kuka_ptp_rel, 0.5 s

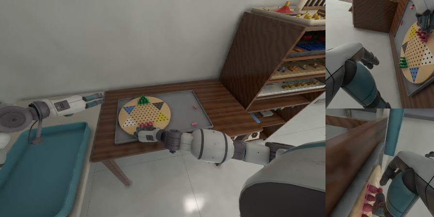R joints 33 48 -46 122 -7 -30 -23, 628 -122 53, 89 -13 -44, 16 99 2, 10, tips 24 37 133, 26 79 135, 9 56 87. L joints 63 52 -42 114 80 -40 -67, 730 112 266, 72 -24 -66, 12 97 -22, 119, tips 21 14 152, 30 -130 154, 6 -130 154. Torso joints 481. Base. Camera 187 -35 685, 62 -30 -72, -44 -90 0

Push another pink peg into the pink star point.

R: PTP_REL {A1 -0.65, A2 0.11, A3 0.76, A4 1.76, A5 -0.36, A6 -2.04, A7 0.34}
R: GRIP(8.7)
R: SET_middle({middle_x 0.0, middle_y -0.8, middle_z 1.8})
L: PTP_REL {A1 -0.02, A2 0.04, A3 0.02, A4 0.06, A5 -0.01, A6 0.02, A7 0.03}
